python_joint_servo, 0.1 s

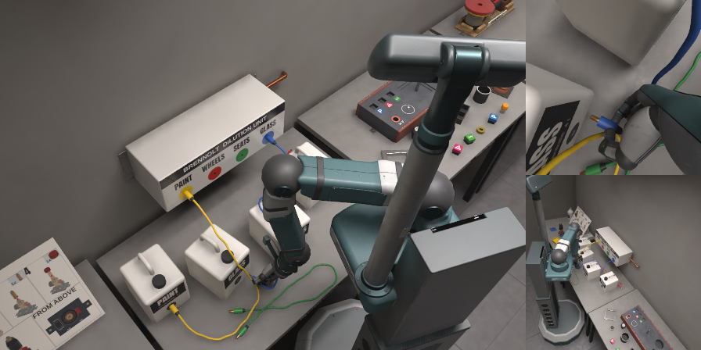R joints -71 75 119 -36 145, 188 384 41, -7 82 -56, 30 -52 -80, 3, tips 19 34 106, 18 58 108, 6 45 63. Torso joints 824. Base. Camera -454 564 1469, 58 -18 -79, -30 -95 0
arm.servo_j([-1.233, 1.307, 2.085, -0.625, 2.536])
arm.gripper.move(0.003)
arm.move_thumb(0.019, 0.034, 0.106)
arm.move_index(0.018, 0.058, 0.108)
arm.move_middle(0.006, 0.045, 0.063)
torso.move(0.824)
base.move(0.000, 0.000, 0.000)

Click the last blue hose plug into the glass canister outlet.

arm.servo_j([-1.269, 1.307, 2.047, -0.591, 2.536])
arm.gripper.move(0.000)
arm.move_thumb(0.021, 0.056, 0.092)
arm.move_index(0.023, 0.037, 0.093)
arm.move_middle(0.006, 0.044, 0.063)
